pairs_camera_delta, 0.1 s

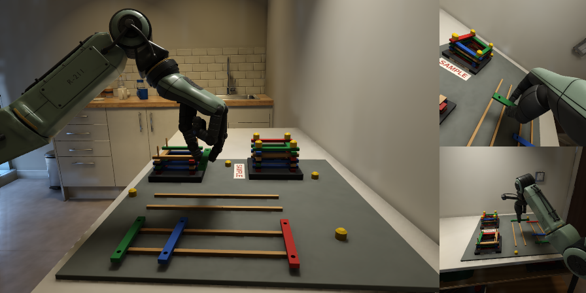R -29 15 558, 2 97 26, 99 1 -14, 1, tips 19 42 148, 22 70 149, 8 54 76, -13 51 68. Base. Camera 284, -2 -96 -26

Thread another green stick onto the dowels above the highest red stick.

position x=-10 y=-26 z=+42 rotation rx=-0.2 ry=-0.5 rz=+0.2 grip=-1 thumb thumb_x=+1 thumb_y=+10 thumb_z=-3 index index_x=+1 index_y=-9 index_z=-3 middle middle_x=+0 middle_y=-1 middle_z=+0 ring ring_x=+0 ring_y=+0 ring_z=+0 | base forward=+0 left=+0 turn_left=+0.0
